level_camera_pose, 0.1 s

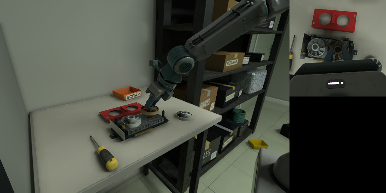R 24 247 562, -40 84 36, 66 0 75, 27. Base. Camera 332, 0 35 94, 100 0 0
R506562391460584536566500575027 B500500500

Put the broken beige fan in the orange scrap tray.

R504557397461585536568500573022
